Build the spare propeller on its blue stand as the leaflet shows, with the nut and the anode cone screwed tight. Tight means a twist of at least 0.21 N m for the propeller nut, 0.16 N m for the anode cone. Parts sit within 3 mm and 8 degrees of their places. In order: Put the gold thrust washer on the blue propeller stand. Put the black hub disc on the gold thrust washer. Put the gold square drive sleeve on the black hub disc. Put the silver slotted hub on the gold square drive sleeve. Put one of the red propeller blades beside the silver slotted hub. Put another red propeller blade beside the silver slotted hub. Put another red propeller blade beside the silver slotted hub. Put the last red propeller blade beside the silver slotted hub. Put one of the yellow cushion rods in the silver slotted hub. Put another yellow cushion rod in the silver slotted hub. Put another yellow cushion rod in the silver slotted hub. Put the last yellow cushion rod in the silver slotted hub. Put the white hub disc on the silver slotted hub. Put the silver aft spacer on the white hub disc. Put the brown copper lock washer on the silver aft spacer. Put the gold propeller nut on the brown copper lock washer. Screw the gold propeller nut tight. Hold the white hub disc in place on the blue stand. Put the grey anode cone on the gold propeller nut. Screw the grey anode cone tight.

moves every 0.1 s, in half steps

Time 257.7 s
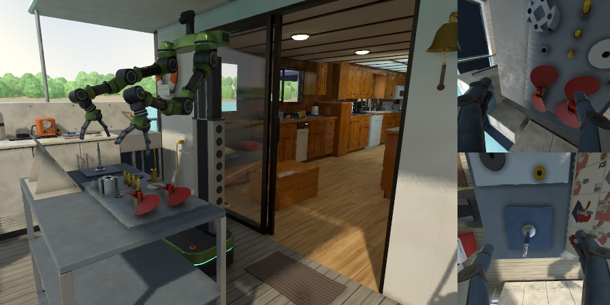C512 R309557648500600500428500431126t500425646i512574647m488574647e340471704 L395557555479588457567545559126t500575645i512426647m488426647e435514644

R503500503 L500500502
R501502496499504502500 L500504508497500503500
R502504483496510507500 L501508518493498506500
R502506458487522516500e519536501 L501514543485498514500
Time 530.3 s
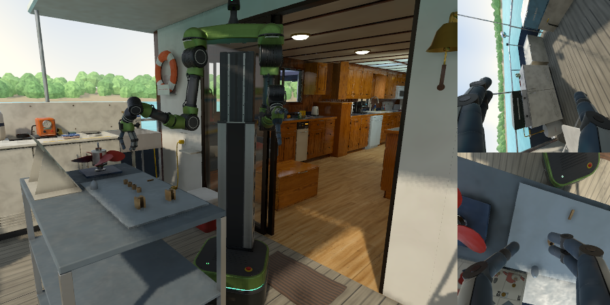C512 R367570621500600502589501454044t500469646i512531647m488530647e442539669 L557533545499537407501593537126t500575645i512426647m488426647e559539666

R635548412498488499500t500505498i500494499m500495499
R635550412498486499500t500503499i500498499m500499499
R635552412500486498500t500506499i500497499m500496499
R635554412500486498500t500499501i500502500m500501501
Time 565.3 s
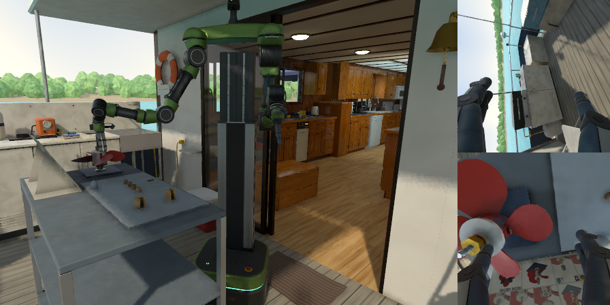C512 R318572639500600500557500417126t500425645i512574647m488574646e408527659 L557533545499537407501593537126t500575645i512426647m488426647e559539666

R452506512
R464508530
R478508543
R495508545
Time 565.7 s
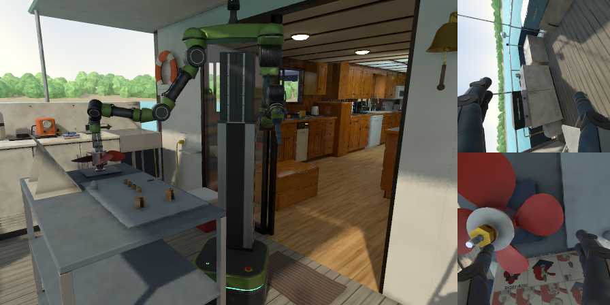C512 R312573642500600500557500418126t500427647i512574647m488574646e402524658 L557533545499537407501593537126t500575645i512426647m488426647e559539666

R507508546
R519508541t500496498
R528508538t500495498
R536506534t500495498
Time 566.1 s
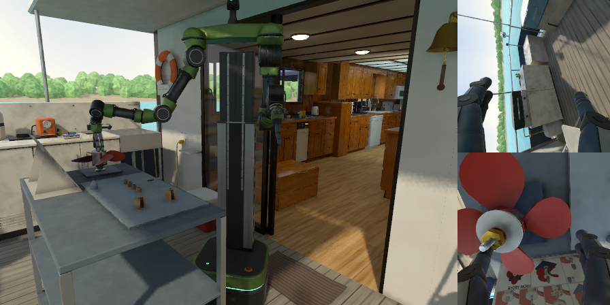C512 R312574646499600500560501420126t500424645i512574647m488574646e404526661 L556533545499537407501593537126t500575645i512426647m488426647e559539666

R543504530t500497499
R551502522t500501501
R543496508t500504502
R535500508t500505502
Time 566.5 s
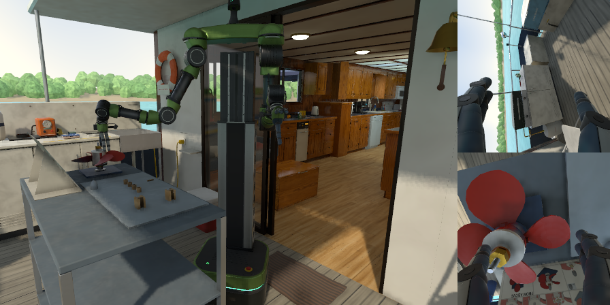C512 R319573651500600500557500418126t500422645i512574647m488574646e409529663 L557533546499537407501593537126t500575645i512426647m488426647e559539666

R520502514
R486506518
R454504520
R450502515
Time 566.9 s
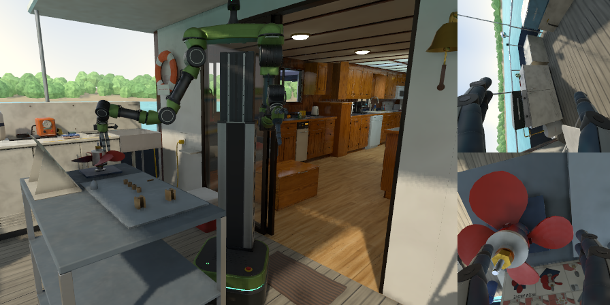C512 R316574653500600500556500417126t500425645i512574647m488574646e409529664 L557533545499537407501593537126t500575645i512426647m488426647e559539666

hold
R490502502
hold
hold
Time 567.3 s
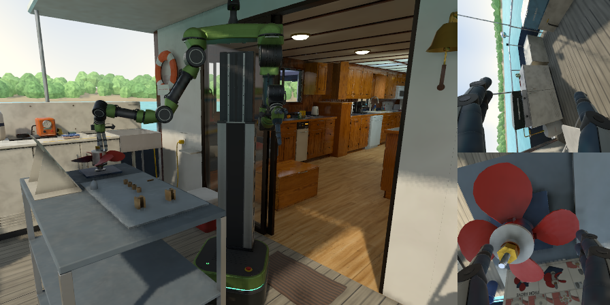C512 R314574653500600500556500417126t500425645i512574647m488574646e406527664 L557533545499537407501593537126t500575645i512426647m488426647e559539666

hold
R497500503500490500500t500509500i500491500m500491500
R493500506500478500500t500512500i500488500m500488500
R490500511500466500500t500512500i500489500m500488500
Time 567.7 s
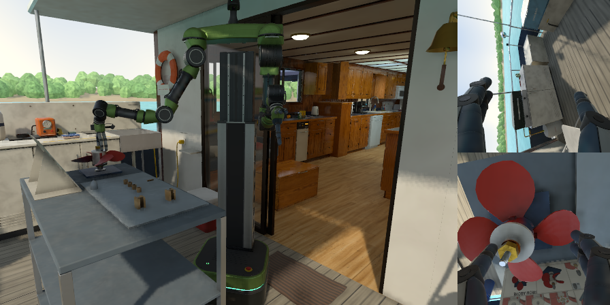C512 R313574654500600500562500421113t500434646i512564647m488564647e406527664 L557533545499537407501593537126t500575645i512426647m488426647e559539666

R489500513500458500500t500511499i500490499m500489499
R487500516500454500500t500511500i500489500m500489500
R487498516500452500500t500511500i500489500m500488500
R487498516499452502500t500512500i500488500m500488500
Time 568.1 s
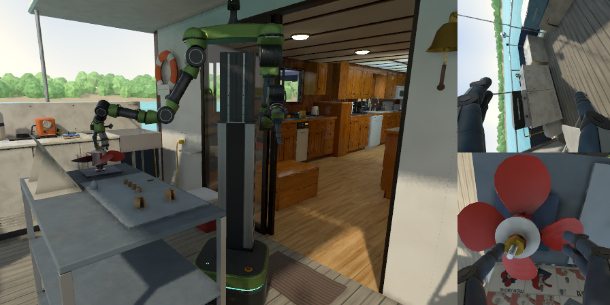C512 R311574656501600500578500437091t500446646i512554647m488553647e407528666 L557533545499537407501593537126t500575645i512426647m488426647e559539666

R487498516499452502500t500512500i500489500m500488500
R487500516499452502500t500512500i500489500m500488500
R485498514500452500500t500512500i500488500m500488500
R486500516500452500500t500512500i500488500m500488500
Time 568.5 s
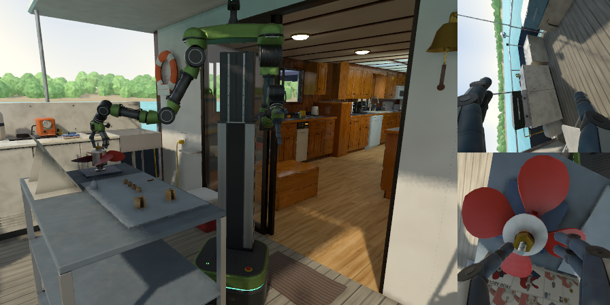C512 R308573658500600500593500464060t500461646i512539647m488537647e409529669 L557533545499537407501593537126t500575645i512426647m488426647e559539666

R487500514500452500500t500503500i500498500m500498500
R489500513500456500500t500513497i500490498m500490498
R491500513498462500500t500502500i500498500m500498500
R492498510498470500500t500512498i500490499m500490499
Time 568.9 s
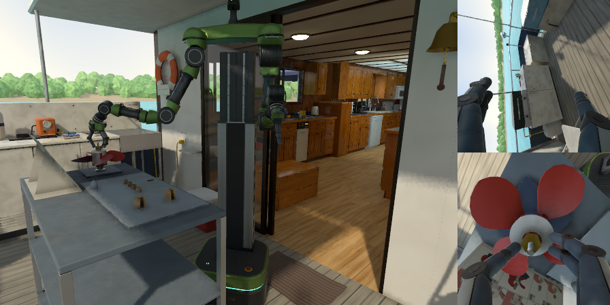C512 R306573660500600500599500488044t500470645i512532646m488530646e408529671 L557533545499537407501593537126t500575645i512426647m488426647e559539666

R494500508498480500500t500497501i500499501m500501501
hold
hold
R502500501500498502500
